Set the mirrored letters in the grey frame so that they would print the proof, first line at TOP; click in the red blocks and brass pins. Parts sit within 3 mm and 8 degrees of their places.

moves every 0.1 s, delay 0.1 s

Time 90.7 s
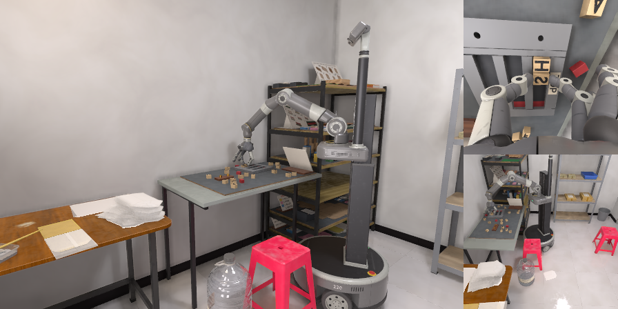C509 R527605787496600505433494574028t500474676i530608669m500525678r470609669e590479728

Rm500494498
hold
hold
Rt500501500m500497500
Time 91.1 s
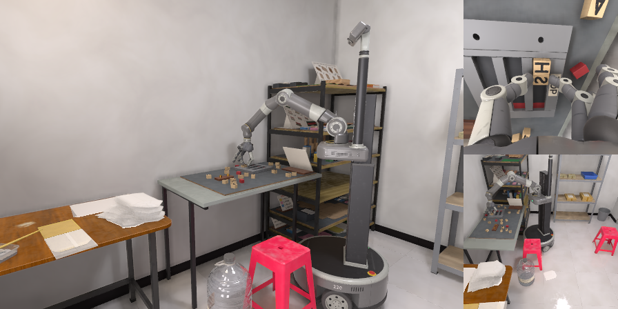C509 R527605787496600505433494574028t500474676i530608669m500525678r470609669e589480728

Rt500501500m500501500
Rt500499500m500502500
Rt500497500m500503500
Rt500496500m500503500
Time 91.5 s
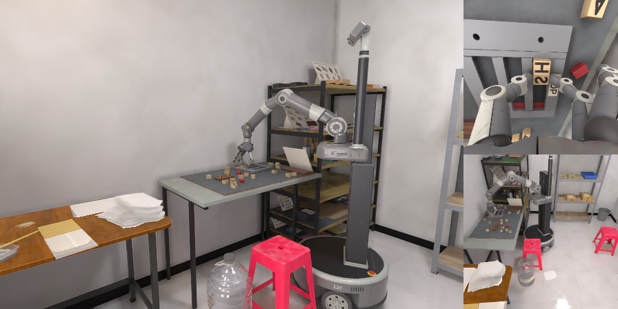C509 R527605787496600505433494574031t500473676i530608669m500527678r470609669e589480728

hold
hold
hold
R500498500
R500495500
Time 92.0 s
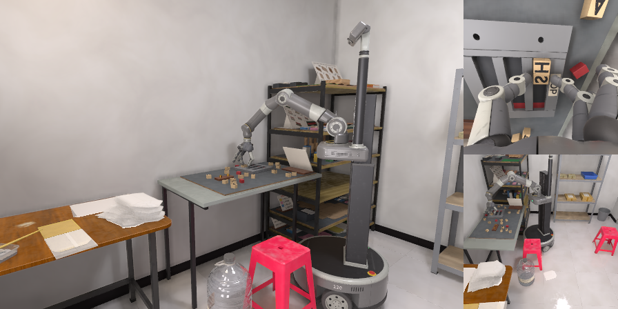C509 R527605787496600505433494574037t500470676i530608669m500530678r470609669e589480728

R500488494500497500500t500499500i500507496r500506496
R499480484500493500500i500511493r500511492
R498479469500487500500i500512491r500512491
R499486455500482500500i500508493r500509493
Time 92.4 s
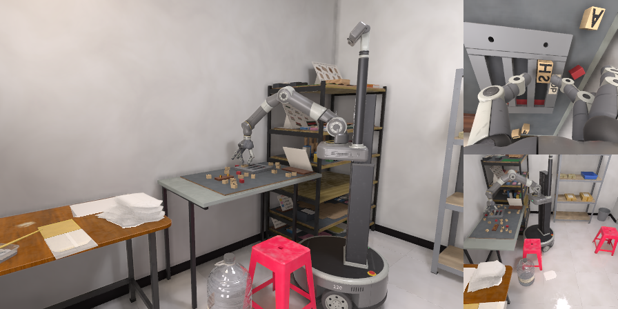C509 R526598779495600504425493566037t500469676i530618662m500530678r470619662e592473724

R498493448500479499500i500506495r500505495
R498496446500477499500r500503497
R498499445500477500500
R498500445500478500500r500503497
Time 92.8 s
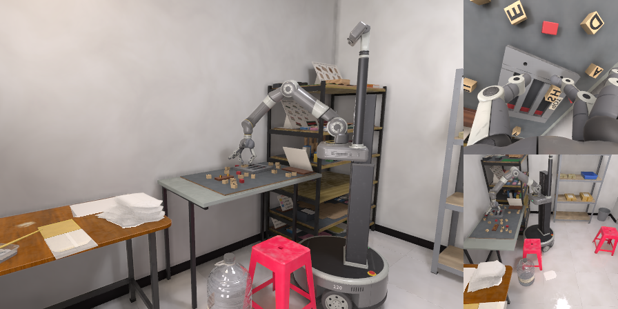C509 R525596759494600503409493540038t500469676i530625657m500530678r470621661e595466717

R498502448499479499500r500503497
R498503453499480499500
R499506463500484500500r500503497
R499509475500490500500r500503497
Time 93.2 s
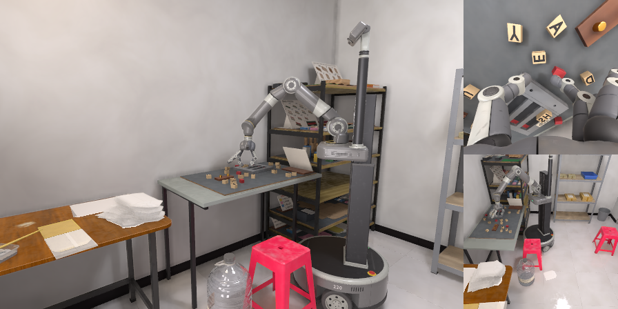C509 R524597736494600501401494509038t500469676i530624657m500530678r470619662e597461710

R499509486499495500500
R499506494499498500500r500503497
R501503499r500507494
R500501500500500500500r500507494
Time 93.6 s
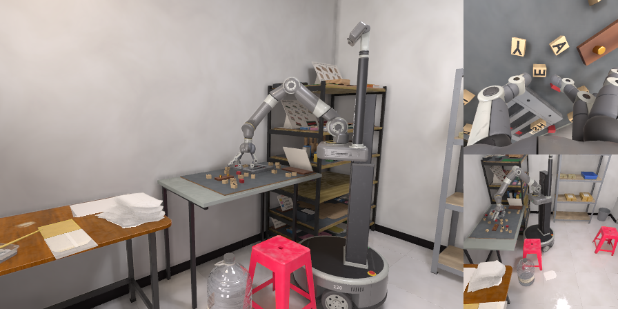C509 R524600731494600500400494502038t500469676i530624657m500530678r470618663e596462708

Rr500508493
R500500500r500503497
R501500501
hold
